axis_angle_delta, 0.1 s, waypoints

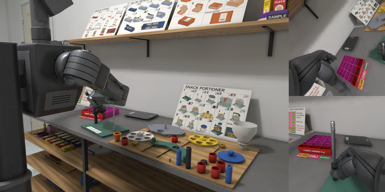R 524 295 87, 2 64 -77, 100 -3 0, 11, tips 13 22 105, 13 54 105, 5 38 53, -8 36 47, -18 35 43. L 561 500 336, 0 0 -100, -92 38 0, 81, tips 13 10 103, 18 -89 104, 3 -90 105, -11 -90 102, -24 -88 86. Base. Camera -334 -774 420, 78 61 -16, 62 -79 1

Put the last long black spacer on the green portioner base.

right position: 0.0 -0.9 1.1; rotation: 0.54 -0.57 0.62 0.4; gripper: 2.3; thumb: 0.0 -1.0 0.0; index: 0.0 1.1 0.0; middle: 0.0 -0.1 0.4; ring: 0.0 0.0 0.3; little: 0.0 -0.1 0.2
left position: 0.0 -0.1 0.0; rotation: 0.97 -0.24 0.06 0.1
